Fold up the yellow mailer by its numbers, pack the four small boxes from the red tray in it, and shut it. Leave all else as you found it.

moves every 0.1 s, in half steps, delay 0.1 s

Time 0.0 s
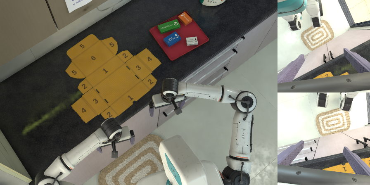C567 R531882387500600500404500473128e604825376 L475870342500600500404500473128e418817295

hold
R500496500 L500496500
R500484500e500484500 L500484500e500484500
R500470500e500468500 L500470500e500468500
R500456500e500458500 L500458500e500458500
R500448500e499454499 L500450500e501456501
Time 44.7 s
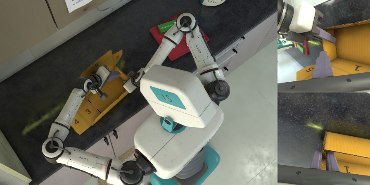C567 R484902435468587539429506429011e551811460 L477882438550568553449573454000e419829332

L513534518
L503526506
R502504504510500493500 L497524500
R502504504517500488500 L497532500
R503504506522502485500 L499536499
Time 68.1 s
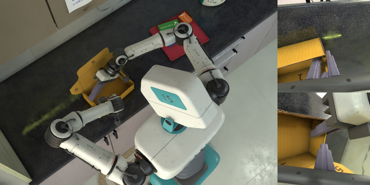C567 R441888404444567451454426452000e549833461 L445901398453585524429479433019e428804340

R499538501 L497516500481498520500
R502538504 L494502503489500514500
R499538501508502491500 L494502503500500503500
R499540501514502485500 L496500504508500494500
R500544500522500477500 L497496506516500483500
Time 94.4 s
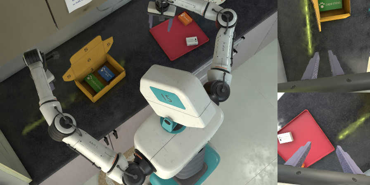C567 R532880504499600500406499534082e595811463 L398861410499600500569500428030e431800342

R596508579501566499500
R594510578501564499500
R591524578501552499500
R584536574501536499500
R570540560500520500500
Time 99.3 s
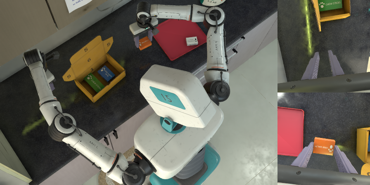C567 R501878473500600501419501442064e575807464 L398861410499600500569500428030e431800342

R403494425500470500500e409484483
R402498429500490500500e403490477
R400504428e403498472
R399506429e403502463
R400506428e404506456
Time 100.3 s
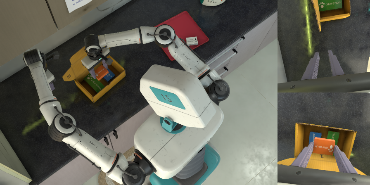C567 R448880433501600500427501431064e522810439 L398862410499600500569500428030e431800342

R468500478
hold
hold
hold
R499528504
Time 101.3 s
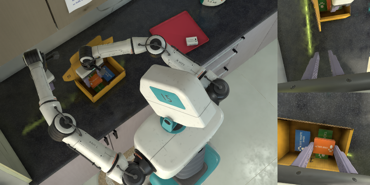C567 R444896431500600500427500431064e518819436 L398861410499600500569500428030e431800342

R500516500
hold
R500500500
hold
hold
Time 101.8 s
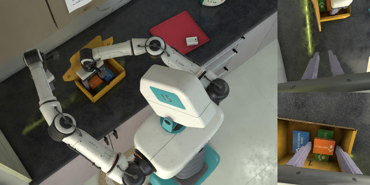C567 R444898432500600500427500431079e518820436 L398861410499600500569500428030e431800342

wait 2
R503464497
R507428498
R521408509
R542412526e543440530
R567440552
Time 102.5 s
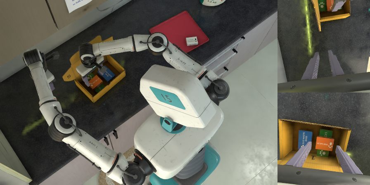C567 R447883433500600500428500431079e523809440 L398861410499600500569500428030e431800342

R587476571
R596496579
R596498582
R597498581
R598498576500502500497e597494540
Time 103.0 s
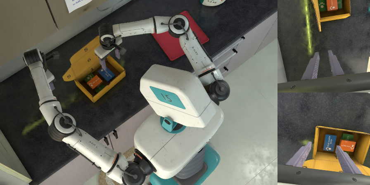C567 R471877453500600500427500431079e549806457 L398861410499600500569500428030e431800342

R598498571500514500500
R597500561500530497500
R596504550500554497497
R593506541499572499500
R593506535500580500497e588500503
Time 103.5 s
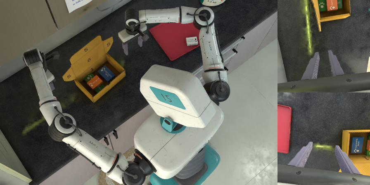C567 R498877469499600500410499456073e575806463 L398861410499600500569500428030e431800342

R594506534501582499500e588500497
R596506533499584499497e585508495
R596506533499584499500
R596508533499582499497
R596506533500582497500
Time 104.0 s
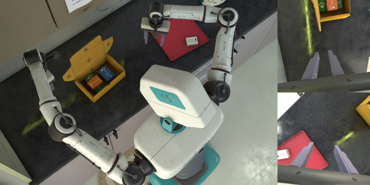C567 R524879478499600500406499533064e600809461 L398861410499600500569500428030e431800342

R596506533500582497496
R596506533500582500500
R596510533500582500500
R594512531501580499500
R594522531500568497500
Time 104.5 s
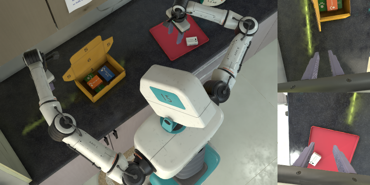C567 R550881487499600500456500590060e620819454 L398861410499600500569500428030e431800342

R590534533499552499500
R577540529500528500500
R559538520501508499500
R531524510
hold
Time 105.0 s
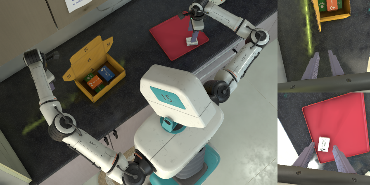C567 R571890494500600500487500599060e630828448 L398861410499600500569500428030e431800342

R500500500
hold
R500504500
R500530500
R500556500500500500497
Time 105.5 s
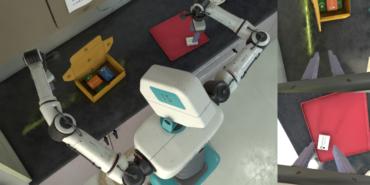C567 R571892494500600500487500599060e630828448 L398861410499600500569500428030e431800342

R501556501
R500542500
R500522500
R500506500500500500497
hold
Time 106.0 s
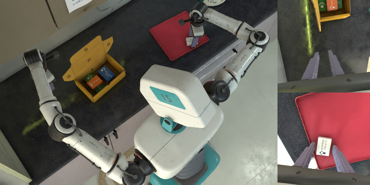C567 R571903494500600500487500599054e630828448 L398861410499600500569500428030e431800342

R500500500500500500497
hold
R500500500500500500497
hold
R500500500500500500497
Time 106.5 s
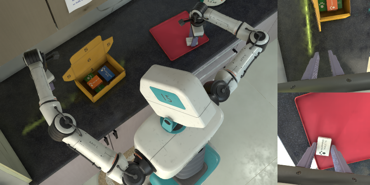C567 R571903494500600500487500599048e629828448 L398861410499600500569500428030e431800342

hold
R500500500500500500497
hold
R500500500500500500497
hold
R500500500500500500497
hold
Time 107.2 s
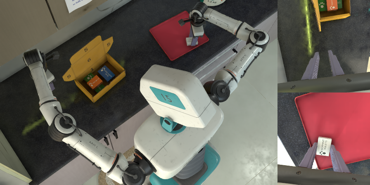C567 R571903494500600500487500599041e629828448 L398861410499600500569500428030e431800342

hold
R496466499500500500497
R489436495500494500500
R467436483500472500500
R445454473500448500500
R430470467500432500500
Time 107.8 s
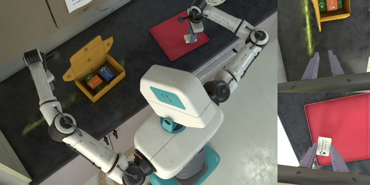C567 R564890491500600500467500594041e627826450 L398861410499600500569500428030e431800342

R423480463500426500500
R420484463500426500500e450466530
R418484461499426499500
R418482461499428501500
R420484460499428501500
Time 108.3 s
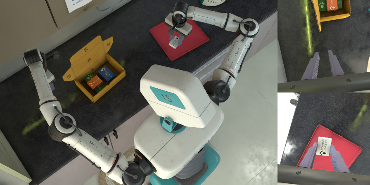C567 R542885481500600500414500550041e614818458 L398861410499600500569500428030e431800342

R421484461500426500500
R418484461500426500500e433468519
R418482461499426501500e431466515
R421482461499426501500
R420484463499426501500
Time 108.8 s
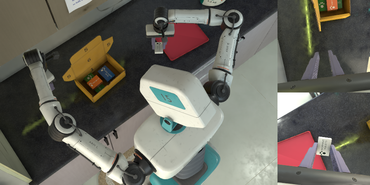C567 R520881470500600500402500482041e595810463 L398861410499600500569500428030e431800342

R418486461500428500500
R417488463500430500500
R414490466500438500500
R406494466500462503500
R397498463e399488485
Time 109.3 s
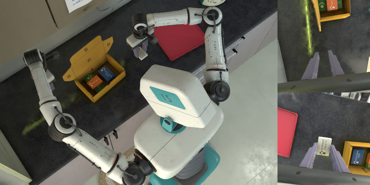C567 R496878460501600500427500431041e571807463 L398861410499600500569500428030e431800342

R391502464e393490476
R390504465
R391508461
R397510458
R415510461
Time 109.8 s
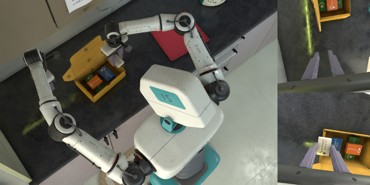C567 R467879449501600500428500431041e541808454 L398861410499600500569500428030e431800342

R438508469
R468506484
R490502496
hold
hold
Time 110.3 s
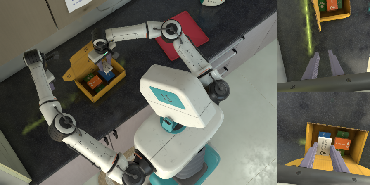C567 R458881445500600500427500431041e533809449 L398861410499600500569500428030e431800342

R497528503
R495556506
R496566504
R499558501
R500546500e494516500
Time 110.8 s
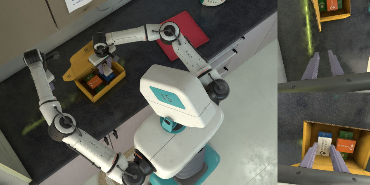C567 R458893446500600500427500431041e532816450 L398861410499600500569500428030e431800342

R500532500500500500516
R500516500
R500506500
hold
hold
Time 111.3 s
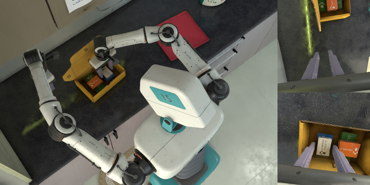C567 R458898446500600500427500431057e532817450 L398861410499600500569500428030e431800342

hold
R501468499
R506434497500500500497
R514412502500502500500
R527408512500508500500
R550428531500520500500
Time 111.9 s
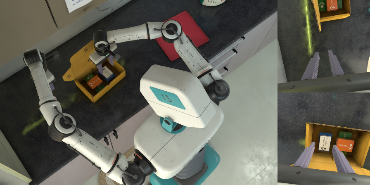C567 R461881447499600500426500433054e536809451 L398861410499600500569500428030e431800342

R572454549499534499497
R584470560499540499500e579476533
R584472563499540499497e581478527
R576472566499542499500
R560474570500546497497 L501500501
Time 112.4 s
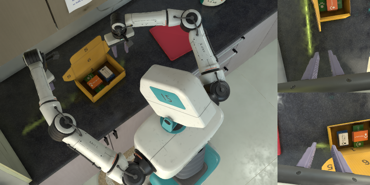C567 R482871462499600500407499464048e557803459 L398861410499600500569500428030e431800342

R529478563501558499500 L512504514
R500482552500570500497 L523508525
R477486547500576500500 L529510527
R465488546501576499497 L529510527
R456488538501576499500 L529510527
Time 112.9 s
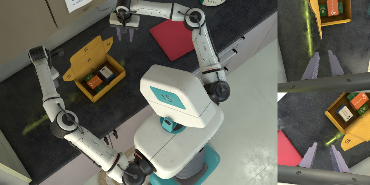C567 R481866477500600500404500528039e554802458 L404863415499600500569500428030e433801346

R454490528500574500497e438500472 L525508526
R458494513501564501500 L515504517
R463498498501552501497 L504502504
R479500494501530501500
R493500499501508501496
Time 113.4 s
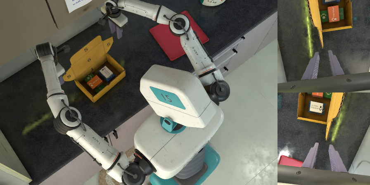C567 R471864480500600500431500573033e541803452 L407865419499600500569500428030e435802349

hold
R500500500500500500500
hold
hold
R484504485 L517504516499498499500
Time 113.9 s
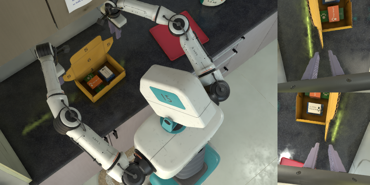C567 R471864480500600500431500573029e541803452 L407865419499600500569500428030e434802349

R465508470499502499500 L535508533497494497500
R458510463497504497500 L544510538497492497500
R464510466499504499470 L536508534499492499470
R477506478 L523506519
R493502493500500500500
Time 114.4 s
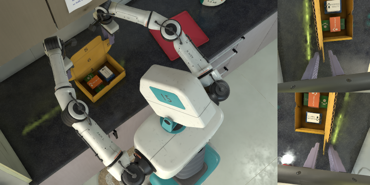C567 R463866472501600499433502574029e532805446 L416867427501600498573498432029e441805358

hold
hold
hold
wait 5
L500498497
hold
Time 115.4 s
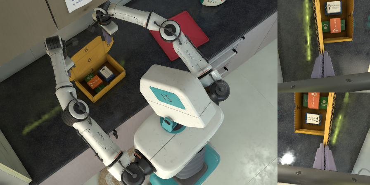C567 R463867472501600499433502574002e532805446 L416867427501600498573498432002e441804357

hold
L500498500
R501500501500502500500
R501500499500508500500 L501498499500494500500
R504498496500520500500 L503498497500484500500
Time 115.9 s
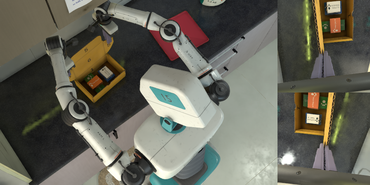C567 R463866472501600498435502576002e532805446 L416867427501600498574498433002e441804357

R507498490501546499500 L510498493500458500500
R508498483501572499500 L517498488500430500500e494474480
R508500477501588499500 L524498489500412500500
R506500473501598499500e514476500 L528498494500402500500
R503500470501602501500e513470498 L531498499501398501500
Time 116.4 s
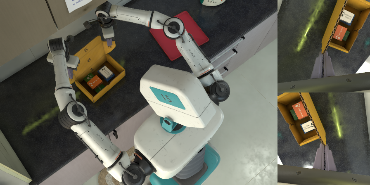C567 R464866467501600499496501600002e536801448 L421867425501600499600499492002e439798353

R499500469503602503500 L531498502504398504500
R496502469504596507500 L531502502509404505500
R498504470507588513500 L530504503513412507500e495472470
R502508472512570519500 L527506498520430511500e493464458
R506510476518548525500 L524510492526450516500e491458448
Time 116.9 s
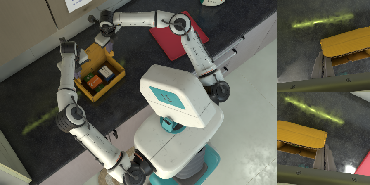C567 R464868459492599508571500570002e544791448 L429868425492599508573500568002e439789345

R515516478523526528500 L521514484530474523500e490460441
R522520480529510530500e555458497 L519520480531490529500e493466444
R523526481532504530500e547476503 L519524477532498530500e494476453
R522528482532502527500e530498509 L518528475531500532500e493490469
R521532484530500526500e513516518 L515532478529500530500e487510488
